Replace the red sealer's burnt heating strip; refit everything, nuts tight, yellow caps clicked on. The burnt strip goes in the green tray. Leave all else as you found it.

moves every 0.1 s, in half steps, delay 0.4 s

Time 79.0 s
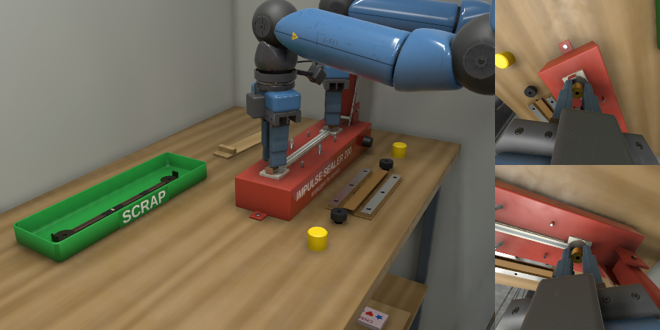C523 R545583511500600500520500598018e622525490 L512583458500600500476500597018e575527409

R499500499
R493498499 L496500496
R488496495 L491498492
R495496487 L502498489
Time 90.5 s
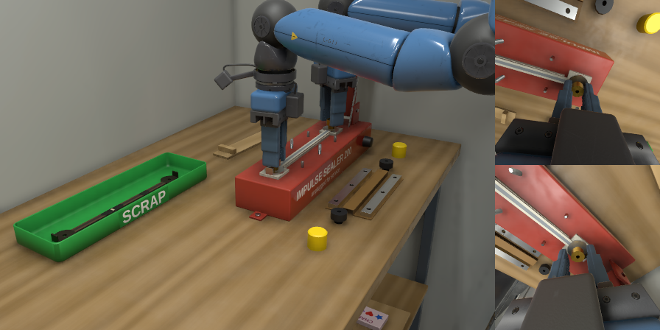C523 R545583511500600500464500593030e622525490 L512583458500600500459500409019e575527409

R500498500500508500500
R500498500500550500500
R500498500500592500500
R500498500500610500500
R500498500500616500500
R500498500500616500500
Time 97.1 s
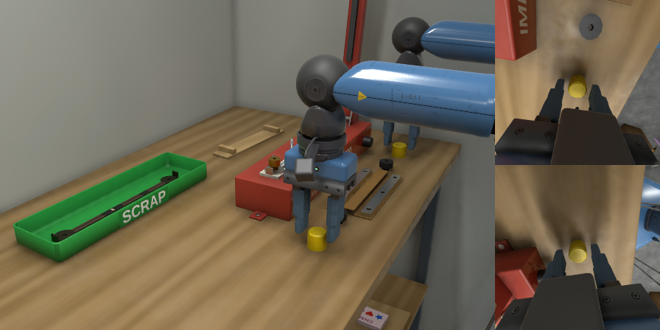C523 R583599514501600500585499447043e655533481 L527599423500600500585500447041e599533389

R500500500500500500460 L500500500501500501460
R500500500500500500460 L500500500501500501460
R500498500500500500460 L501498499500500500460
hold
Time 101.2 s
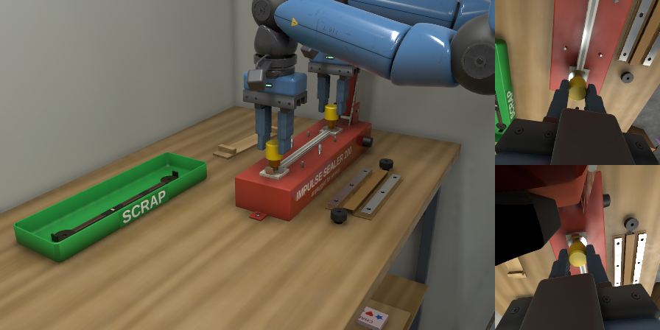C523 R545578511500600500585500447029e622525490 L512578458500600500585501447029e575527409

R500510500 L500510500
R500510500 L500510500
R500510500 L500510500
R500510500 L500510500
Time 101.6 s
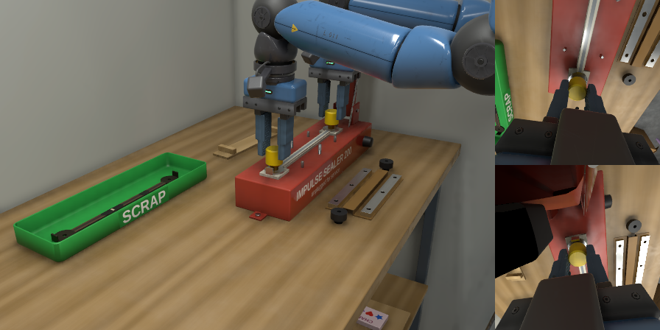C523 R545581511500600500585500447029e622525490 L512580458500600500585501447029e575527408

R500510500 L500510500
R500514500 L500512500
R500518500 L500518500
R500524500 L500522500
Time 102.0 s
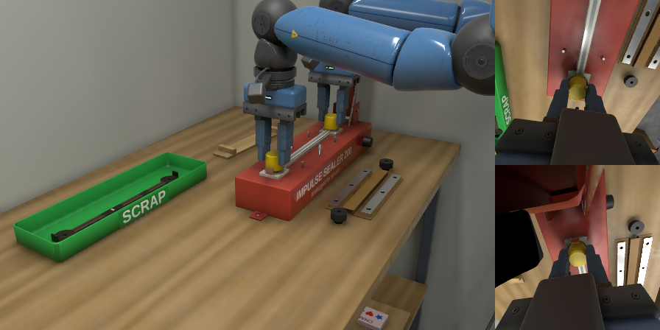C523 R545583511500600500585500447029e622525490 L512582458500600500585500447029e575527409

R500528500 L500528500
R500530500 L500532500
R500532500
R500530500
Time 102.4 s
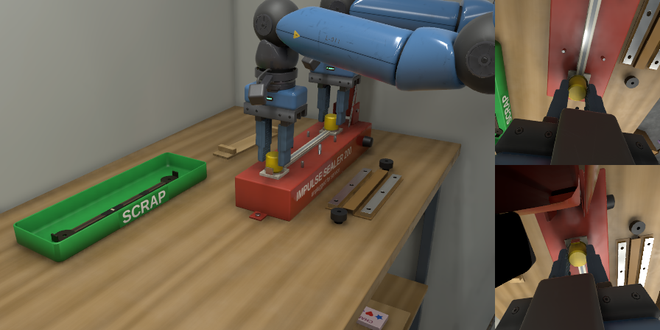C523 R545583511499600501585501447029e622525490 L512583458498600501585502447029e575527409

R500526500 L500526500
R500520500 L500520500
R501516499 L500516500
R501510499 L500510500
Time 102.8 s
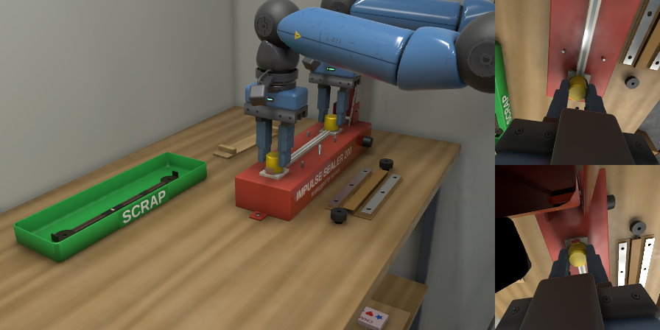C523 R545583511498600501585502447029e622525490 L512583458498600501585502447029e575527409

R501506499 L500506500
R501500499 L500500500
R500496500 L500496500
R500494500 L500494500
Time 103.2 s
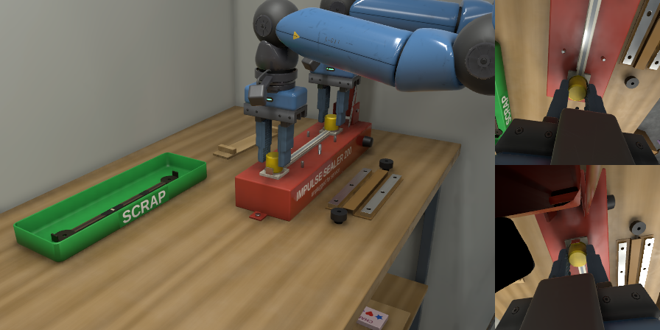C523 R545583511499600501585501447029e622525490 L512583458499600501585501447029e575528408

L500494500499500499500
hold
hold
R501498499500500500500 L501498499500500500500
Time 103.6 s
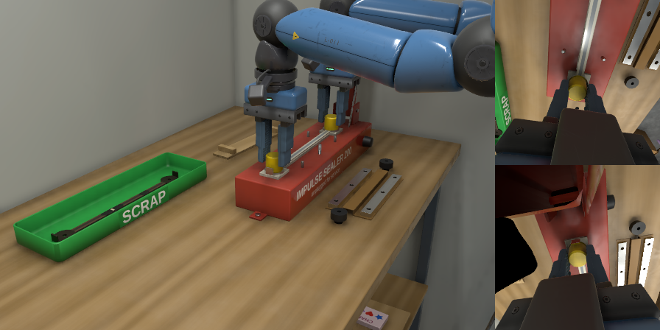C523 R545583511499600501585501447029e623525489 L512583458499600501585501447029e575528408

hold
hold
hold
hold
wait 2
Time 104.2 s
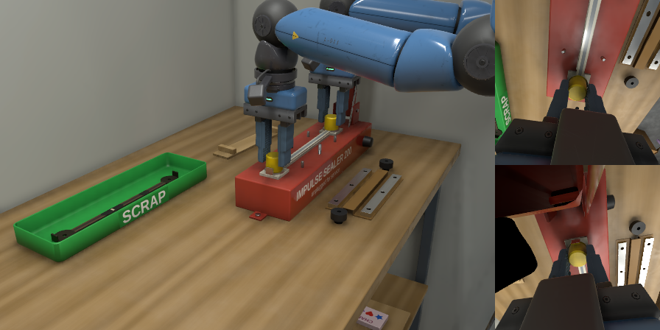C523 R545583511499600501585501447029e623525489 L512583458499600501585501447029e575528408

hold
R501498499500500500513 L501498499500500500513
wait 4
R500494500 L500492500
R499488501499500499500 L499480501499500499500
R499480501 L509466503
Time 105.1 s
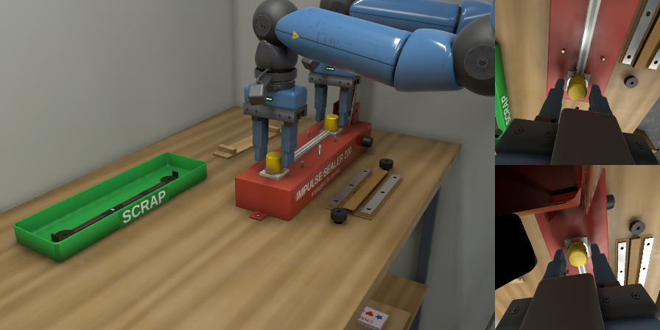C523 R545583511499600501585501447042e623525489 L512583458499600501585501447042e575528408

R500474500 L523458505500500500540
R510476498500486500500 L546464510500500500540
R521484495500466500500 L566476515500500500540
R539496493500446500500 L588496520500500500540
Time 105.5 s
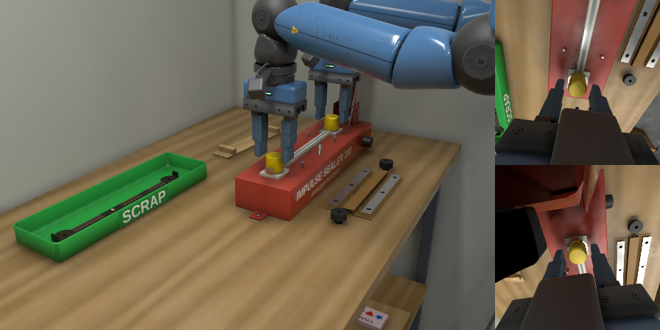C523 R545580511500600500585500447042e622525490 L513578458500600500585500447042e575527409

R558504491500428500500 L604516523499500499540
R575510488500420500500 L607534523499500499531
R586516484500418500500 L603548525
R591522484501416499500 L588552520
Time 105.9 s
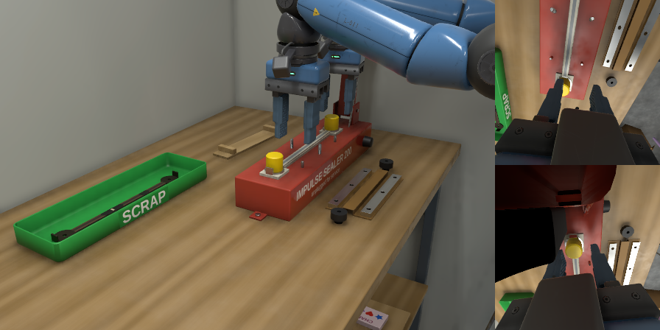C523 R551577510500600500597500476042e626527489 L529574462499600500585500447066e583530406

R589526484501416499500 L568546515
R573524486500418500500 L546534510
R556518490499420499500 L526520505
R538510494500434497500 L511510502
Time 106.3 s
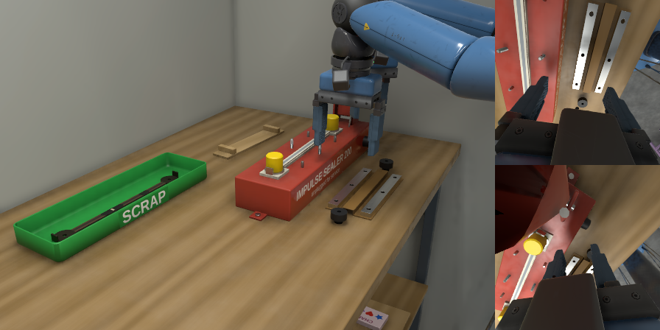C523 R570581507500600500592500539042e644532484 L550584466500600499585500447090e593532400

R523506496501452499500
R510504498500474500500 L499500501
hold
hold
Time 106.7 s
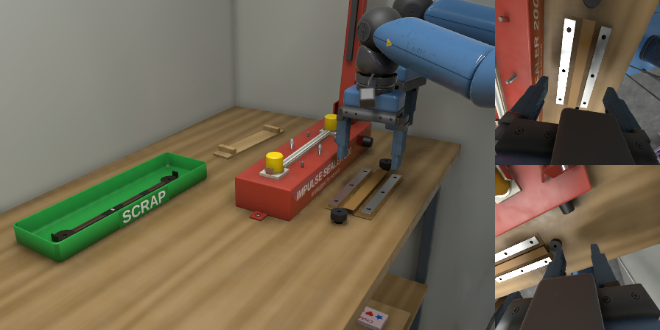C523 R581584505500600500559500581042e656533480 L556588468500600499585500447090e595533398

R500500500500500500500 L500500500
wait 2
L500506500
L500516500
L500530500
L501544499
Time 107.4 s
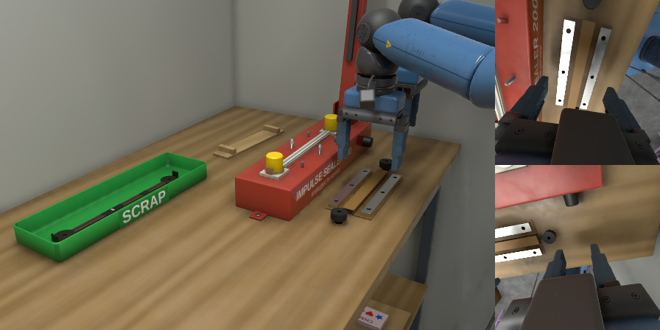C523 R582585505500600500553500585042e658533480 L556588468500600500585500447090e595533398

L500548500
L501544501
L501534501503500500500
L501524499
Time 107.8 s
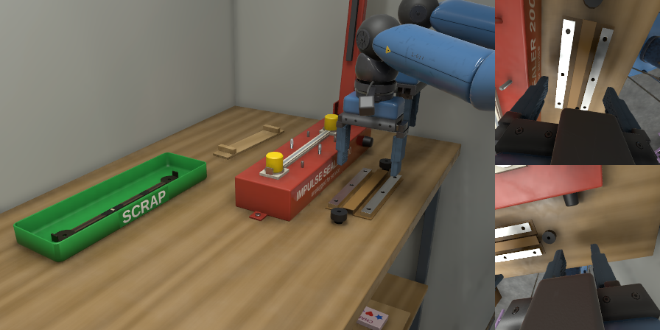C523 R582585505500600500553500585042e658533480 L556595468500600499585500447090e595533398

L501514499
L500508500
hold
hold
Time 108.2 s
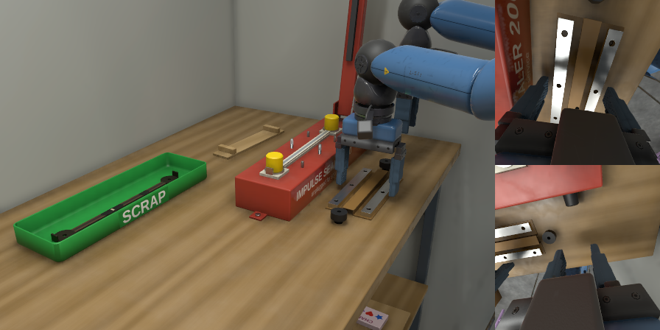C523 R582585505500600500553500585042e658533480 L556602468500600500585500447090e595533399

L500502500500500500489
hold
hold
hold
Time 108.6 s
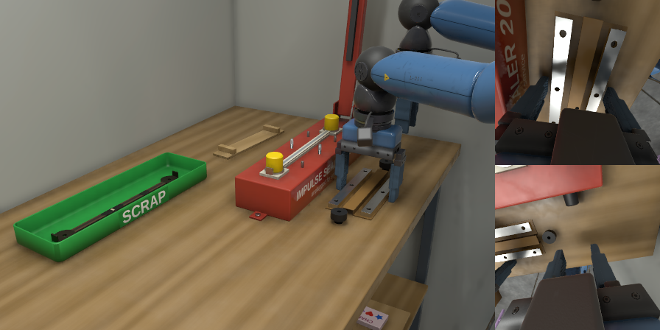C523 R582585505500600500553500585042e658533480 L556603468500600500585500447090e595533399

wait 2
L500496500500500500494
L500488500
L500476500
R500498497500496500495 L500466500
R497502494500478500500 L500456500
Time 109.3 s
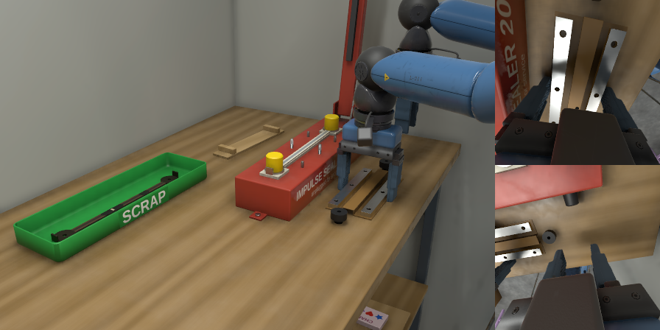C523 R582585505500600500553500585042e658533480 L556603468500600500585500447083e595533399

R491508492500454500500 L500450500
R484514485500426500500 L496448502
R477518478500406500500 L490448505
R471524473500398500500 L481452512
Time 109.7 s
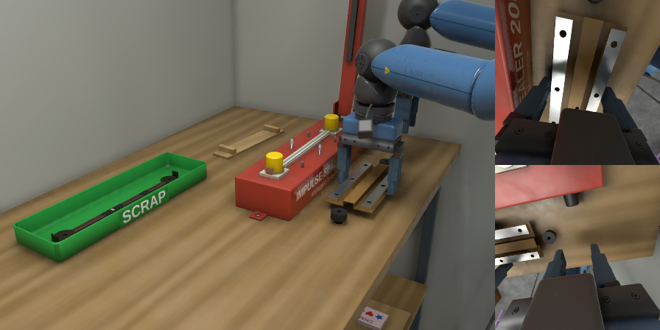C523 R582585504500600500546500589041e658533480 L556596468500600500585500447083e595533398

R469526469500396500500 L471460519
R472522474500398500500 L460472525
R478516480500402500500 L452482531
R487510485500420500500 L442490536
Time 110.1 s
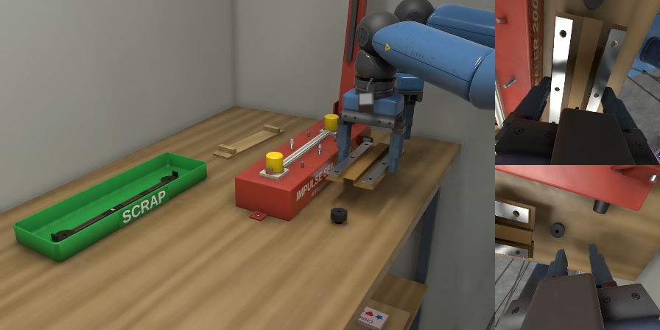C523 R577589500500600500482500598037e654533480 L553585469500600501585500447083e594532400

R493506493499446501500 L438496540
R497502497499472501500 L440498537
L450498530
L461500524
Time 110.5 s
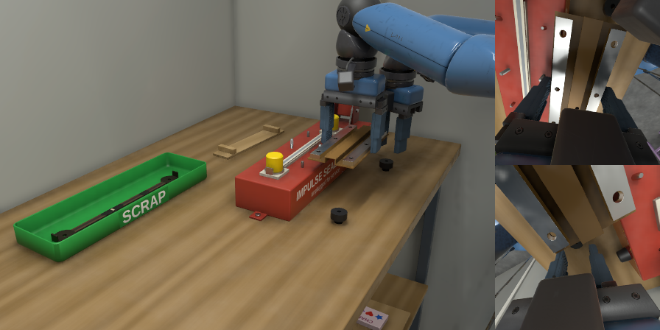C523 R572593495501600500426500567037e650533481 L545581475501600500585500447083e587530409

L472502518
L482502511
L489500506
hold
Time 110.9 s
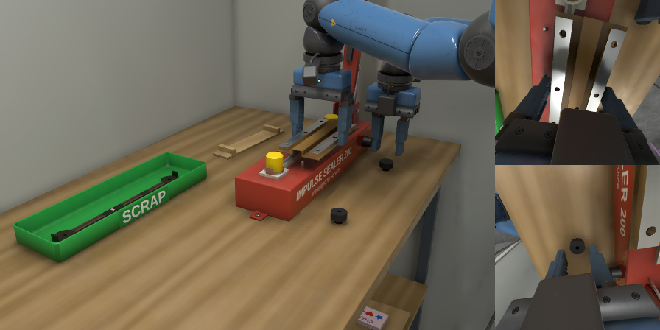C523 R571593495500600500415500552037e650533481 L532581482501600500585500447083e579526418

hold
hold
R500508500
R500518500
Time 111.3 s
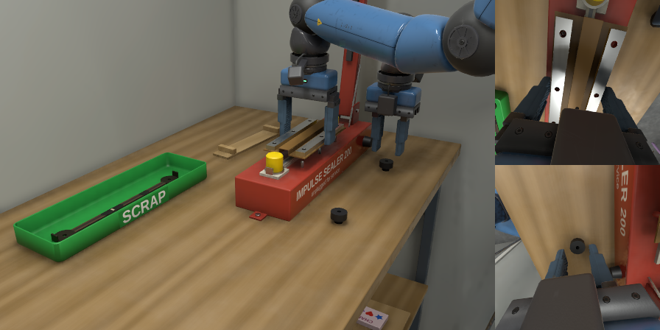C523 R571593494500600500415500553037e650533481 L529582485500600500585500447083e576524421

R500526500
R500532500
R501528499
R501520499
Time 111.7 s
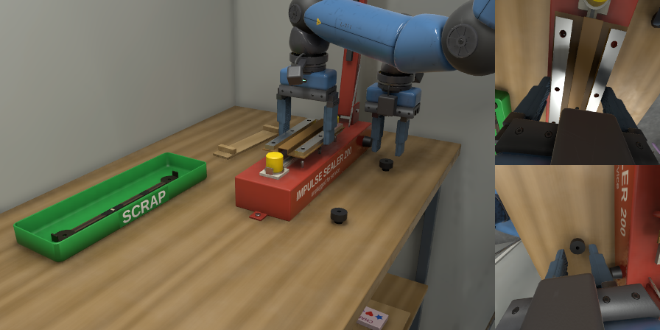C523 R571595495500600500415500553037e650533481 L529582485500600500585500447083e576524421

R500510500
R500504500
hold
hold
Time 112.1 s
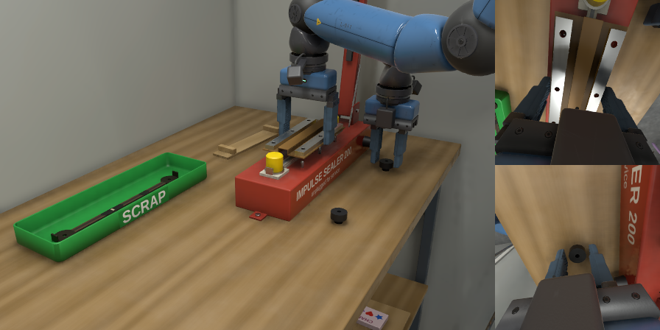C523 R571601494500600500415500553037e650533481 L529582485500600500585500447083e576524420

R501500499500500500463
hold
hold
hold
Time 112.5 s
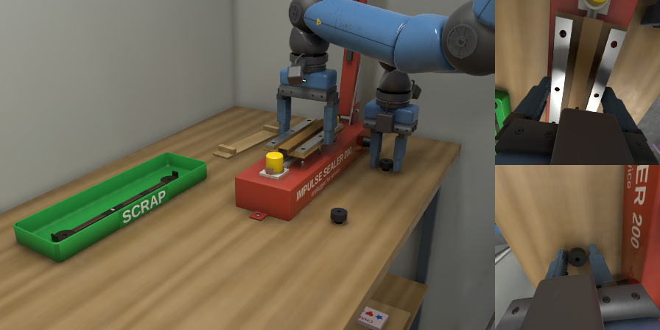C523 R571602494500600500415500553037e650533481 L529582485500600500585500447083e576524420

hold
hold
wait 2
L500500500
L500504500
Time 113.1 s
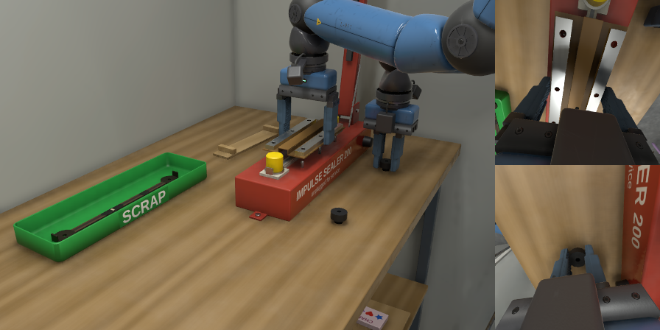C523 R571602494500600500415500553025e650533481 L529582485500600500585500447083e576524420

L500508500
L501508499
L501508499
L501510499
L500510500
L500510500
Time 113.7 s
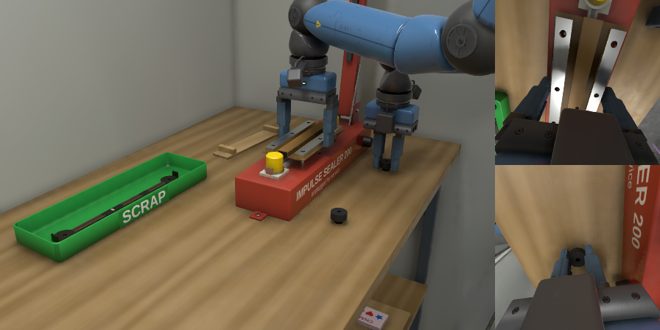C523 R571602494500600500415500553025e650533481 L529584485500600500585500447083e576524420

L500508500
L500508500
L500508500
L500506500
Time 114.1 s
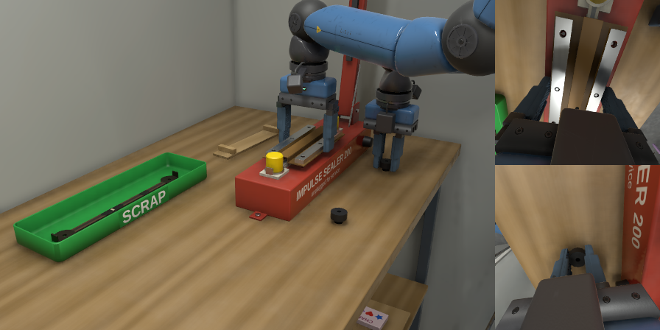C523 R571602494500600500415500553025e650533481 L529586485500600500585500447083e576524421

L500504500500500500510
L501502499500500500507
hold
hold
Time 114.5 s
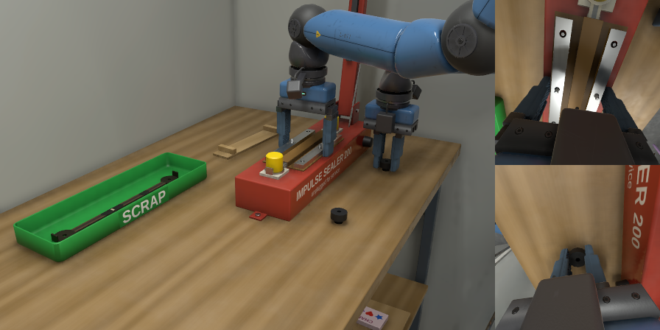C523 R571602494500600500415500553025e650533481 L528588485500600500585500447083e576524421

hold
L499500501
hold
hold
hold
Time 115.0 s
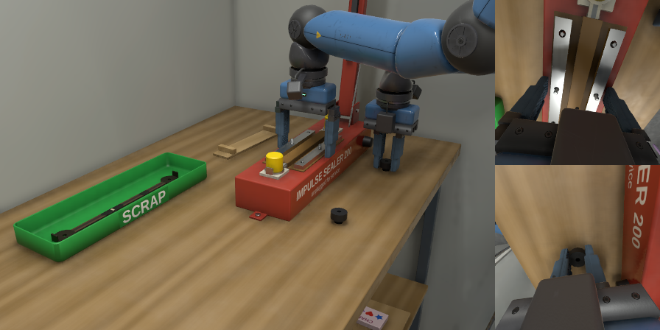C523 R572602494500600500415500553025e650533481 L529588485500600500585500447090e576524421

hold
hold
hold
L501498499
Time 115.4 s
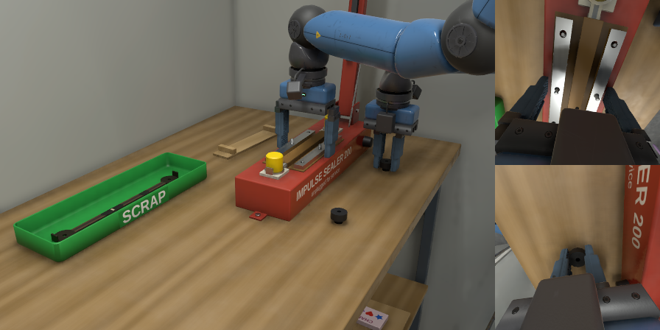C523 R571602494500600500415500553025e650533481 L528588485500600500585500447090e576524421

L501488499
L500478500
L500474500
L501476499500496500460
L501486493500478500460
R500498500 L502496486500454500460
R500490500 L505500474500426500500
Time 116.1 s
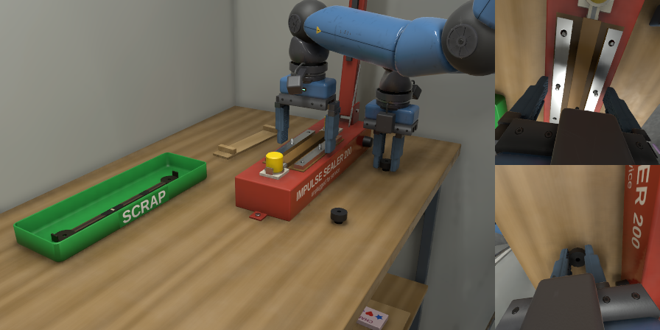C523 R571602494500600500415500553025e650533481 L529584485500600500585500447090e576524420

R499476499500498500500 L509500464500408500500
R491462497500484500500 L512500451499400499461
R479448496500468500500 L515498443499396499500
R457434496500452500500 L515500440500398500500
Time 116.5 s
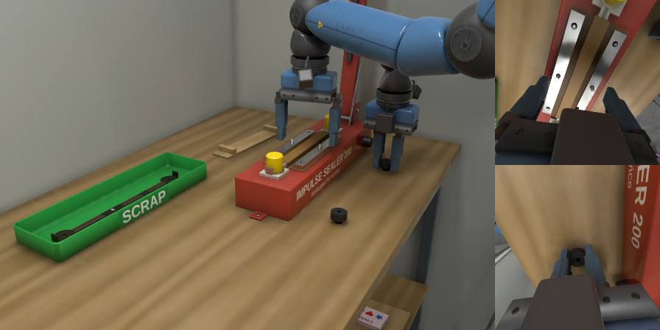C523 R571601494500600500415500553025e650533481 L529583481500600500598500479076e578526418

R436428492500440500500 L513500439500398500500
R420434489500434500500 L512500440500396500500
R408446488500432500500 L511502442500398500500
R402460488500432500500 L514502442499398499500
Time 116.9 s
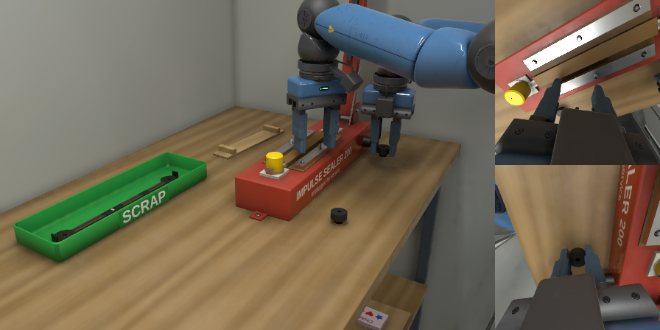C523 R566590494500600500405500532025e645532481 L532583470500600500584500554038e584530408

R403476489500434500500 L515500440499398499500
R408490488500434500500 L514500442500398500500
R413500487500432503500 L512500446500396500500
R427510490500432503500 L511506456499396499500
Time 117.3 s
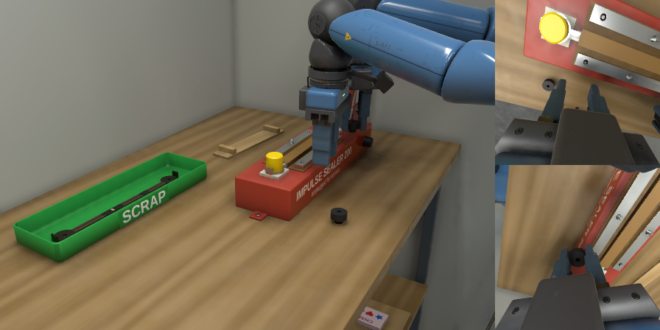C523 R544578491500600500403500475025e626527483 L535583455500600500511500599037e590532399

R445516492500432503500 L510514466499402499500
R463514496499432501500 L506526479499422501500
R479512499500436500500 L504536487499446501500
R492508500501450501500 L501536496500472500500
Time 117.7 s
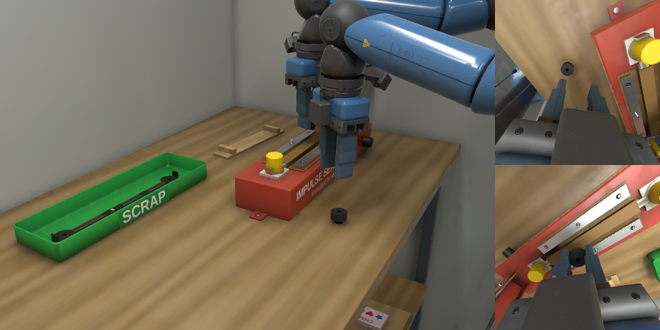C523 R528578489501600500424500435025e607517483 L538583444500600500445500584037e597533392

R500506500500466503500 L501530499
R500502500499482501500 L501520499
R500500500 L500510500
L500504500
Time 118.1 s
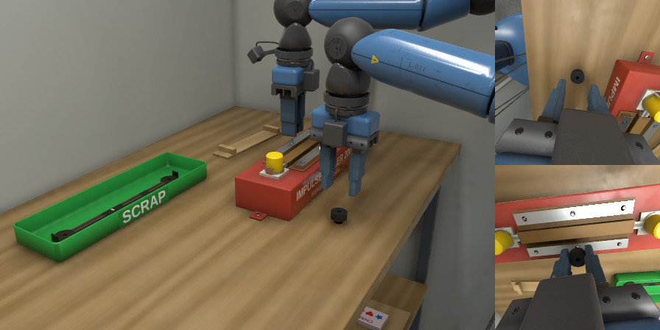C523 R522581488500600500465500406025e601513483 L538591441500600500415500552037e599533390

hold
hold
hold
R501502501 L500506500
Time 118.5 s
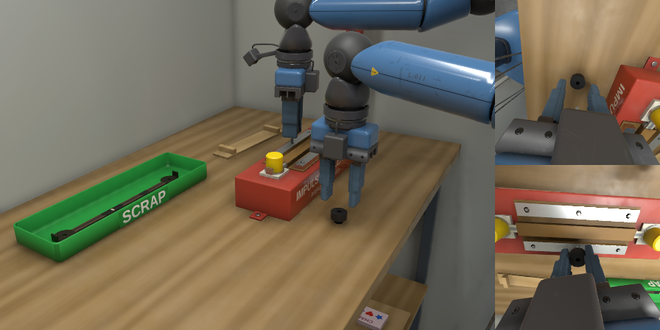C523 R522581488500600500469499405025e602513483 L538593441500600500415500553037e599533390

R501506501501500499500 L500516500
R501508501 L500526500
R500508500 L501532501
R500508500 L500528503
R500506500500508500500 L499518501
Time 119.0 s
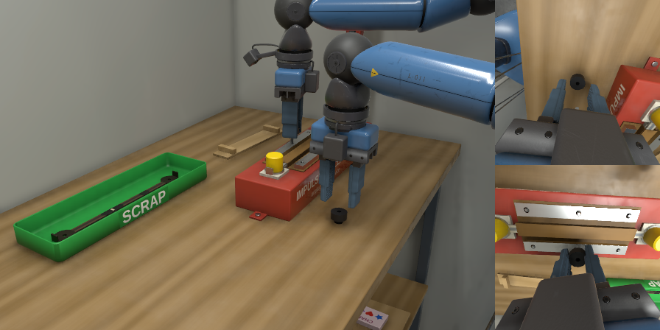C523 R522582488500600500469500405025e601513483 L538595441500600500415500553037e599533390

R500502500500548500500 L500510500
R501502499501592501500 L500504500500500500463
R500502500501612501500 L500502500
R500502500500608500500 L500500500
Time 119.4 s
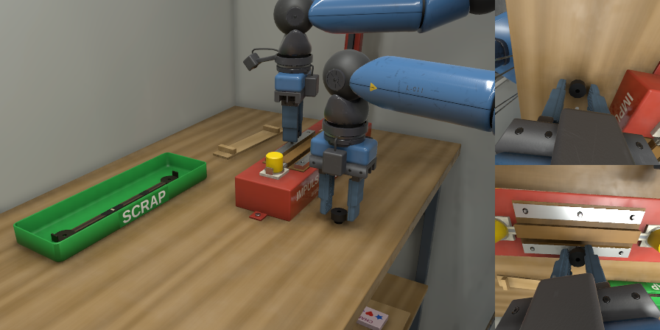C523 R522584489500600500468500405025e601512483 L538601441500600500415500553037e599533390

R500500500500568500500
hold
R501500499500504500500
hold
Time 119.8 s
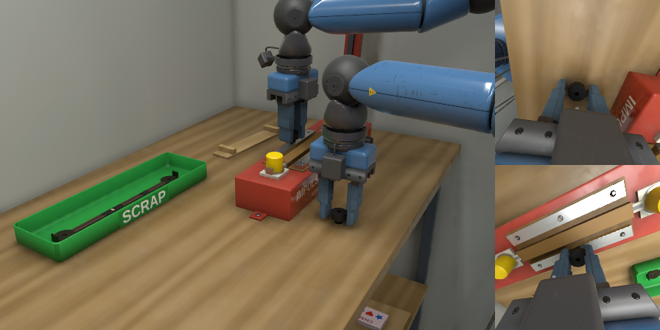C523 R522584489500600500416500446025e601512483 L538602441500600500415500553026e599533390

hold
hold
R500500500500498500512
R499500499
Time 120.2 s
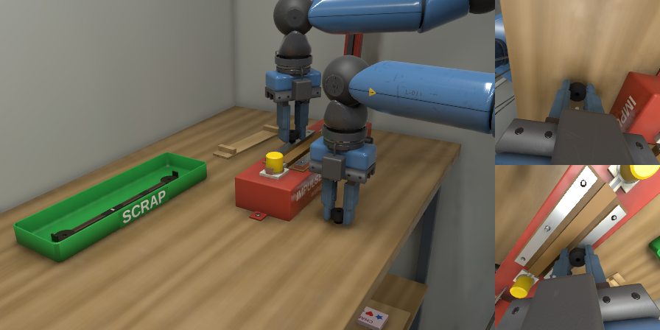C523 R522584489500600500407500464025e601513483 L538602441500600500415500553025e599533390

R494500492
R488498486
R494498480
R499498477
R498496473
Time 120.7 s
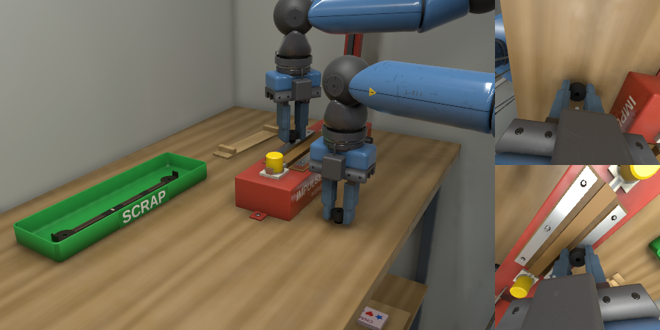C523 R522584488500600500407500463033e600512483 L538602441500600500415500553025e599533390

R489496471
R478496477500500503500
R467496486
R466496496
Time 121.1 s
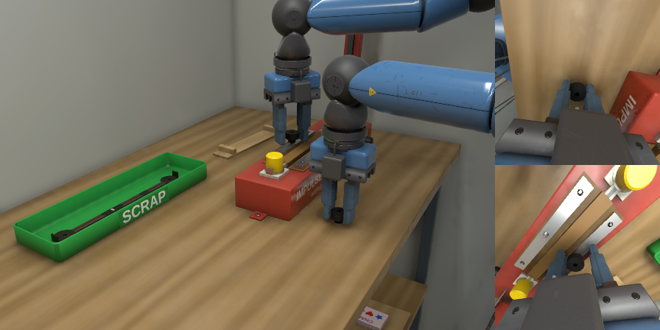C523 R522584484501600500407501464038e600512481 L539602442500600500415500553025e599533390

R470498505
R478498515
R485498525
R491498530
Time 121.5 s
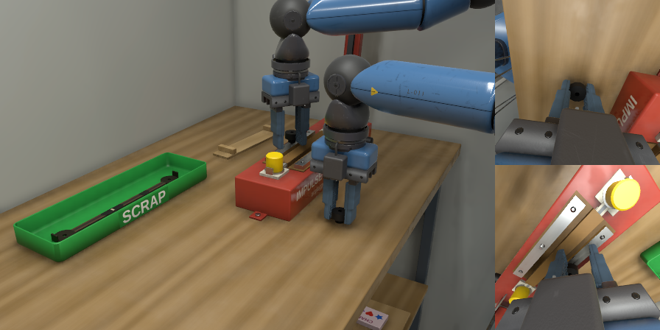C523 R518584480501600500407501464037e595508480 L539602441500600500415500553025e599533390

R494498530
R495498531
R498498531
R504498528
